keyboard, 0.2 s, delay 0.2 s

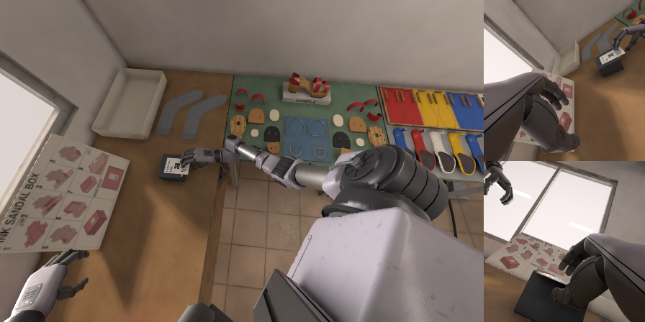R -257 775 274, -84 47 -27, -50 -87 4, 31, tips 15 24 124, 23 70 125, 5 70 125, -13 70 122, -33 71 110. L -455 575 -107, -9 99 12, 27 14 -95, 52, tips 15 -13 124, 23 -80 125, 5 -80 125, -14 -81 121, -35 -81 109. Base. Camera 1676, 0 93 36, 100 0 0

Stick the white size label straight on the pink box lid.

R> x8 thumb 0 4 0 index 0 -4 0 middle 0 -5 -1 ring 2 -6 0 little 1 -5 0
